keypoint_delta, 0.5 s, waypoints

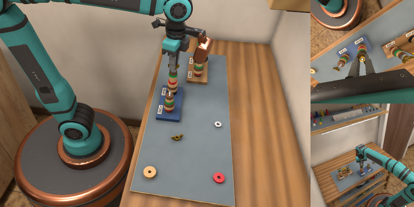R 68 552 748, 0 100 0, 46 0 89, 16. Camera 712, 0 71 71, 100 0 0

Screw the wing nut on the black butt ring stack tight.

R500500500506500515494500485
